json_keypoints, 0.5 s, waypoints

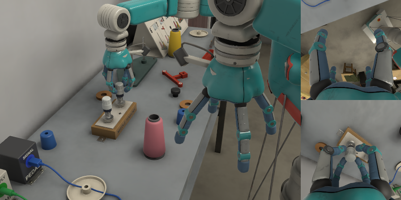R 595 -192 104, -1 0 -100, 60 80 -1, 34, tips 0 -24 123, 24 0 123, 0 24 123, -24 0 123. L 445 304 283, 0 0 -100, 0 -100 0, 126, tips 0 73 123, 73 0 123, 0 -73 123, -73 0 123. Base. Camera 612 698 599, -11 -84 -52, -99 13 -1
{"right": {"points": [595.7, -191.0, 223.8, 578.8, -213.1, 104.1, 611.0, -170.0, 103.6], "thumb": [0.0, -23.6, 123.3], "index": [24.0, 0.0, 123.3], "middle": [0.0, 23.6, 123.2], "ring": [-23.9, 0.0, 123.0]}, "left": {"points": [445.1, 304.0, 403.3, 444.7, 231.0, 283.3, 444.8, 377.1, 283.3], "thumb": [0.0, 72.7, 123.1], "index": [72.8, 0.0, 123.1], "middle": [0.0, -72.8, 123.1], "ring": [-72.8, 0.0, 123.1]}, "base": [0.0, 0.0, 0.000]}

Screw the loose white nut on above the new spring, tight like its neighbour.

{"right": {"points": [595.3, -191.4, 224.7, 607.5, -215.7, 104.7, 582.0, -167.9, 104.7], "index": [23.7, 0.0, 123.3], "middle": [0.0, 23.8, 123.2], "ring": [-23.3, 0.0, 123.0]}, "left": {"points": [444.9, 304.1, 403.4, 444.6, 231.1, 283.4, 444.7, 377.2, 283.5]}, "base": [-0.1, 0.0, 0.000]}
